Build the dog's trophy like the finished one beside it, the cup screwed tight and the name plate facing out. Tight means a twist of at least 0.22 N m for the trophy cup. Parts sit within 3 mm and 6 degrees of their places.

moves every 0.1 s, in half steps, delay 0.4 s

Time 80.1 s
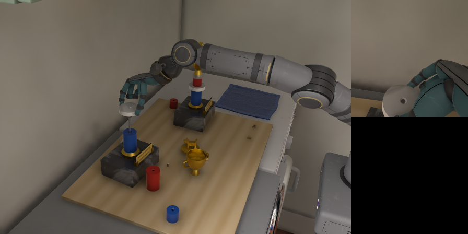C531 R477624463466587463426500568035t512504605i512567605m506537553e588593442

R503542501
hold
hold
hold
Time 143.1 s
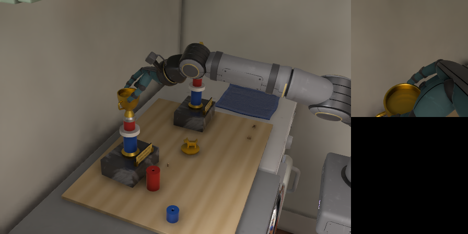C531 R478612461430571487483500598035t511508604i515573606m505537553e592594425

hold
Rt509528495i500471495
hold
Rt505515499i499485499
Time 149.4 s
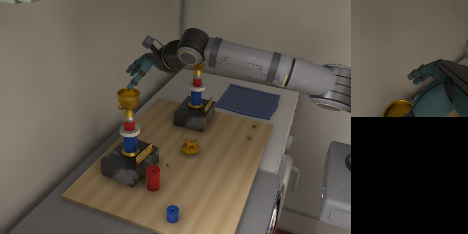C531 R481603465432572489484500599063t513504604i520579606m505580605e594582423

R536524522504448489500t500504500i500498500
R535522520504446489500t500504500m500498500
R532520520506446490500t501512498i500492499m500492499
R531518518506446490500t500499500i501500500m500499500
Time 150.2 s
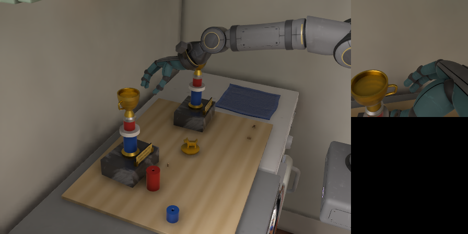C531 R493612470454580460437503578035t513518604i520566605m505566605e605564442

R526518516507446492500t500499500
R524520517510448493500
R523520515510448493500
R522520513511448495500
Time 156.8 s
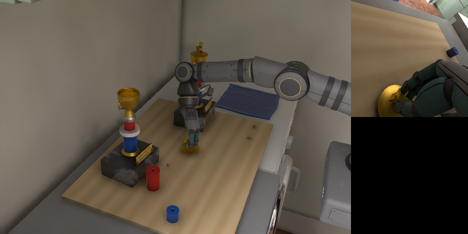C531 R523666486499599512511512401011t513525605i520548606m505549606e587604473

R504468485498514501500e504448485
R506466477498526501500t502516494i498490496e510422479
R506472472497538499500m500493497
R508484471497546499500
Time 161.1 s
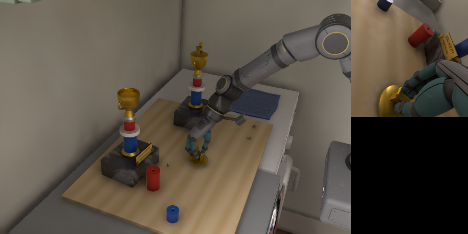C531 R528666472506600503412506454012t512526604i519550605m505552605e601568459

Ri501504500
hold
hold
hold
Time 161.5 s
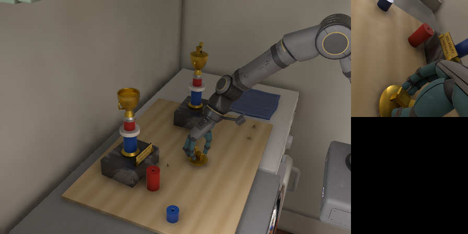C531 R528666472506600503412506454038t512514605i519565606m505565606e601568459

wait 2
R499498503492498497500
R500498504483498497500
R499498507472496494500
R499500507464496491500
R499500507460494491500
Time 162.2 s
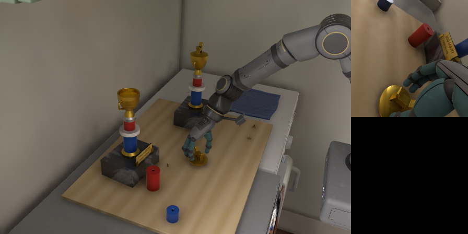C531 R528666472506600502412506454043t512512605i520567606m505567605e601568459

R500500509457494490500
R500500509455494491500
R500500509454494489500
R499500507454494489500
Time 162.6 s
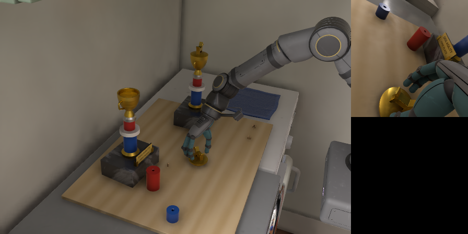C531 R527666472510599486413502451043t512512605i520567606m505567605e599573464

R500500509457494490500
R499500507462494492500
R501500506468496494500
hold
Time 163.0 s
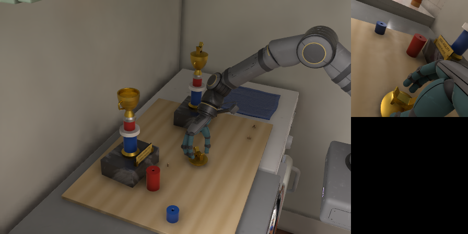C531 R527666472516592463415494448043t512512605i520567606m505567605e595581471

R501500502487498497500
hold
hold
hold
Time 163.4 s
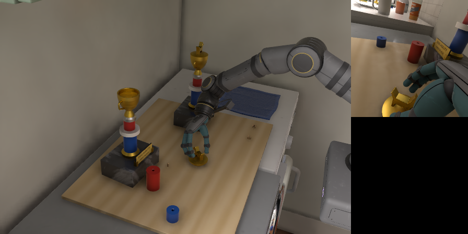C531 R528666473521583448416488448043t512512605i520567606m505567605e594590477

R501498502
Rt501504500i500497500m500497500
R501500502t501506500i500495500m500495500
R501502502500502500500t500506500i500495500m500495500
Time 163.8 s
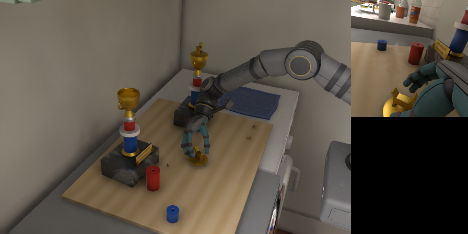C531 R528666473522581446416487447043t512512605i520567606m505567605e593591478

Rt500505500i500494500m500495500
Rt500505500i500494500m500495500
Rt500504500i500494500m500495500
Rt500505500i500494500m500495500
Rt500505500i500494500m500495500
Rt500505500i500493500m500495500
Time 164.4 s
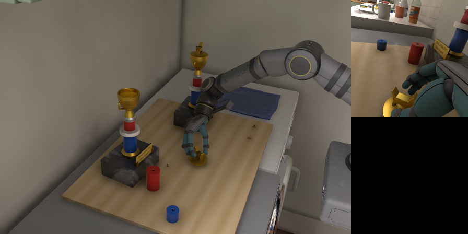C531 R528666473521581446415488448030t513518605i520561606m505561605e593591478

Rt500505500i500493500m500495500
Rt500505500i500493500m500495500
Rt500505500i500493500m500495500
R498496501t500500499i499498499m500495500
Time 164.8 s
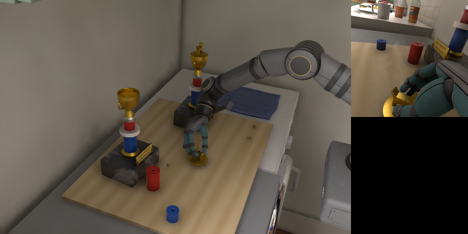C531 R528666473521581446415487448018t513524605i520553606m505554605e593591478

R497474504500502500500t500503499i499497498m500499499
R494444505500508500500t500510497i498493497m500498498
R489408505500516500500t501517495i498491497m500496497
R484384504500524500500t502521493i498489497m499493497
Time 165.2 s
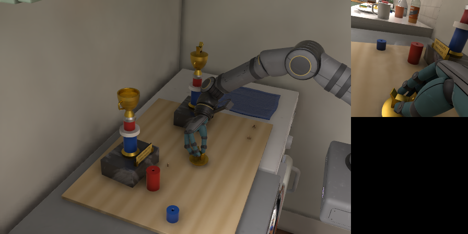C531 R528666473521581446415487448010t513527605i521548607m505549606e593591478

R477370498502532499500
R470366495502538499500t504519494e540416455
R464366487500544500500m500492496
R460370482500546500500
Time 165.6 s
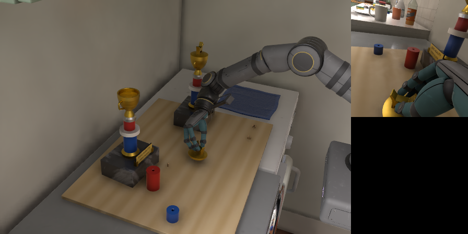C531 R526657474518581445413488452008t512527605i520546606m506549605e596584476

R453376479499548498500
R450382476499548498500
R444390474499548498500
R441396472499550498500
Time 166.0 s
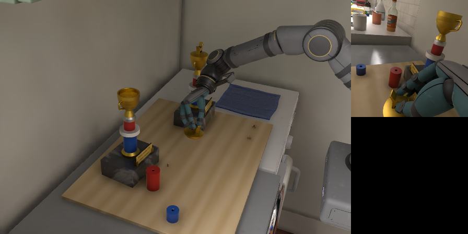C531 R521637472507582443405488471007t512528605i522546606m506549605e603571469

R434404471499550498500
R427410470499550498500
R415416469499548498500t505519493
R402424471499548498500
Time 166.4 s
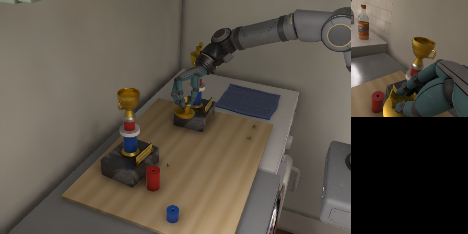C531 R513619468493582443401490497007t512528605i522546606m506549605e608563461

R387444476497548499500
R379466483497546499500
R389492493498536501500
R410510499500526500500
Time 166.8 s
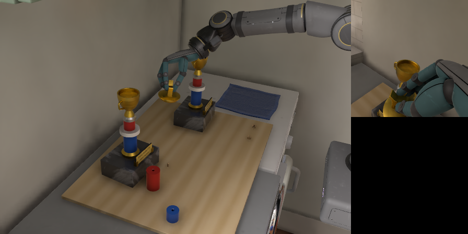C531 R501605464480582446403492523007t512528605i522546606m506549605e607563455

R443516502
hold
hold
hold
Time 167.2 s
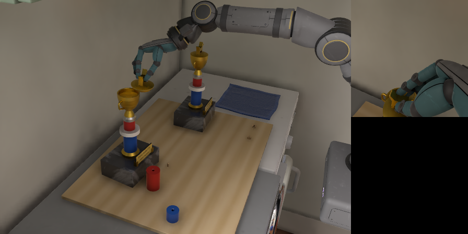C531 R482599462469582451411493544007t512528605i522546606m506549605e594574452

hold
Rt506519493i496489496
R501500502498502501500
R501500502497506499500
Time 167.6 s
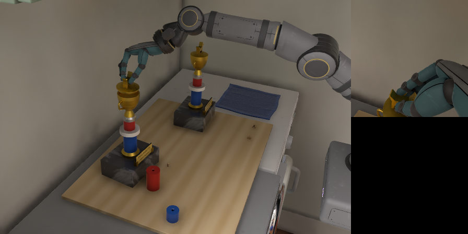C531 R477601462467582453413493548007t512528605i522546606m506549605e591579453

R502500504496512497500
R502502504496518493500
R502504504495524491500
R501506502495524491500
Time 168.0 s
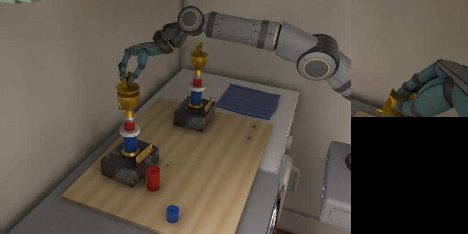C531 R477601462467581453413493549007t514528605i521547607m506548605e591579453

R501504502496522493500
R503502501497514495500
hold
Rt503519493i497488495m499494497
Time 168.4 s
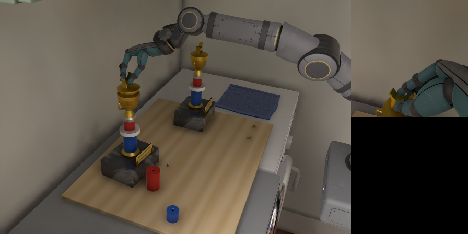C531 R477602462465582455419497558007t514528605i521547607m506548605e591579450

hold
hold
R501500502503492505500
R501502502503484510500
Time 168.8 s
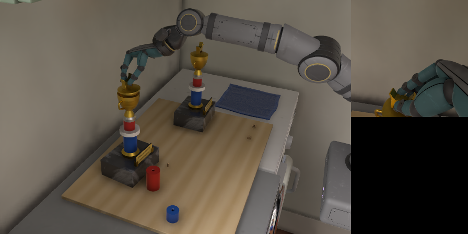C531 R477603462464582456423500563007t514528605i521547607m506548605e591579449

R501502502502478513500
R501504502502478513500
R501506502
R501510502
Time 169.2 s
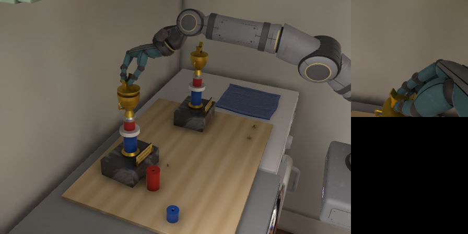C531 R477603462464582456421498561007t514528605i521547606m506548605e591578449

R501508502501496502500
hold
hold
hold
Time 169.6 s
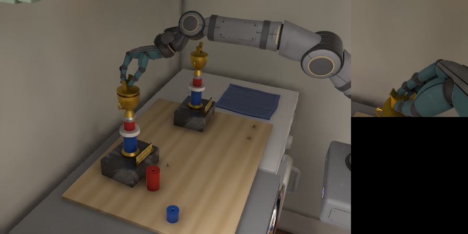C531 R477604462464580453416493553007t514528605i521547606m506548605e593577451

hold
R501508502t502519493
R500514500
R500518500
R499522498
R497524499
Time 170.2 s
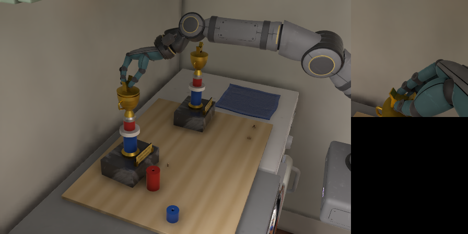C531 R477604462464580453415492552007t514528605i521547606m506548605e593577451

R496524497
R496522497
Rt500518493m499494498
hold
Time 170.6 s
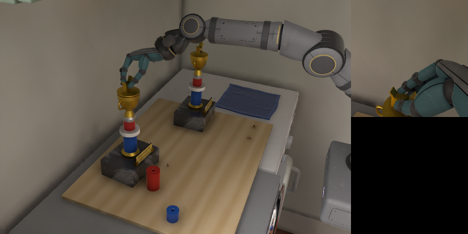C531 R477605462463580453415492553007t515529605i522548607m506548605e593576451

hold
R497512499
R498506501
R498500501
R501496502
hold
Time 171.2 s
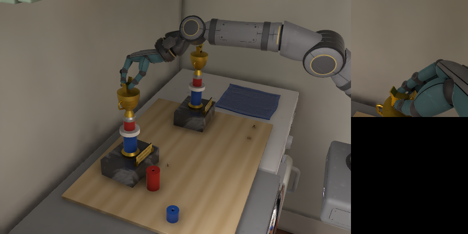C531 R477606462463580453415492553007t515529605i522548607m506549605e593576451

hold
R501498502
hold
Rt500517494m499493497
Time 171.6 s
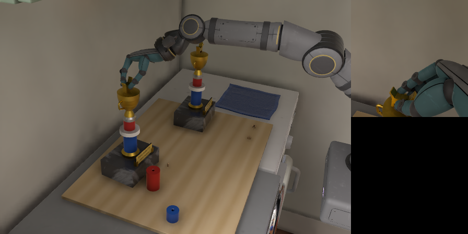C531 R477605462464580453415493552007t514529605i522548607m506549605e593576451

hold
Rt500513496i497490497m499495498
R501500502t500505499i499497499m500498499
R501502502t501500500i500501500m501501500
Rt500499500i500502500m501502500
Rt500499500i500502500m500502500
Rt500498500i500502500m500502500
Rt500495499i499506499m500505500
Rt499489499i499512499m500510500
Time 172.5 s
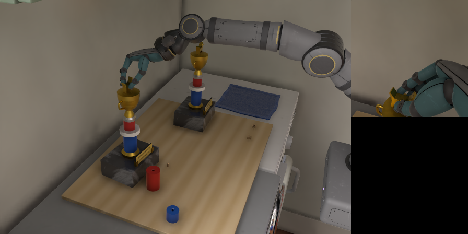C531 R477605462464581453415493552011t514527605i522550607m506550605e593576451

Rt499486500i499515499m500514500
Rt499491500m500510500
Ri500505499
hold
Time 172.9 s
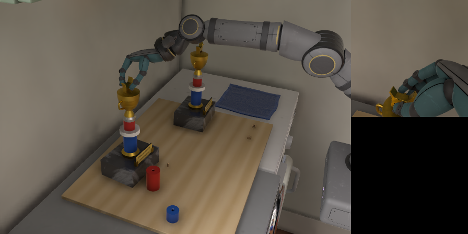C531 R477605462464581453415493552021t514522604i521555606m506556605e593576451

R501496502
R505476502498498501500t500494500i500506500m500506500
R513454500498496501500t500489500i500511500m500512500
R536430495495490503500t500484500i499515500m500516500
R558418491495488503500t500482499i499514500m500517500
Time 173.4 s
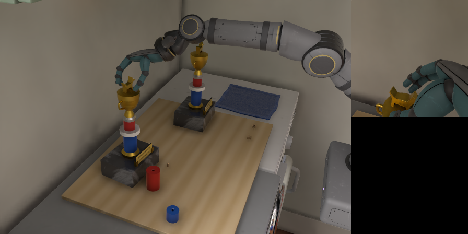C531 R477605462464581453415493552040t513513604i520566605m506565605e593576451

R585428491496494502500t500486499i499511500m500513500e578420481
R601446492500502500500
R600476494504508498500i500504499
R586496497505510497500
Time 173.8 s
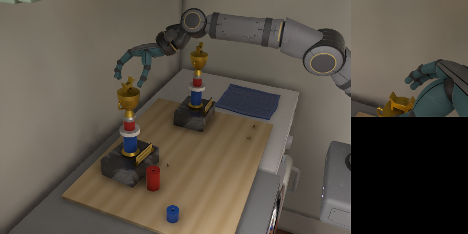C531 R480599461465580451414493550067t513500605i520579605m506579606e596572452

R556508501
R530508501
hold
hold
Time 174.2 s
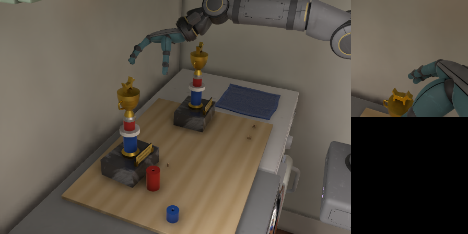C531 R496591460464580452415492551081t513490603i520589604m506589606e611560448

hold
hold
hold
hold
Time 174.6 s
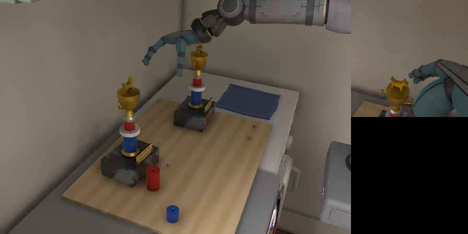C531 R499592460463580453415492553081t513489603i520589604m506589606e615557447

hold
hold
hold
hold
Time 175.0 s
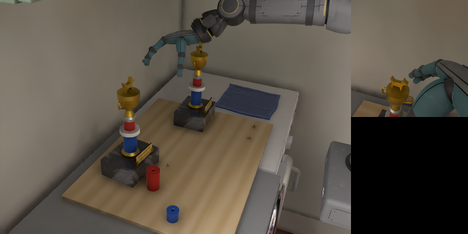C531 R500592460464580453415492553081t513489603i520589604m506589606e615557447

hold
hold
hold
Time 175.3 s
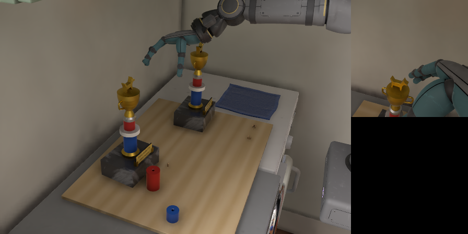C531 R499592460464580453415492553081t513489603i520589604m506589606e615557447

hold
hold
hold
hold
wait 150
done
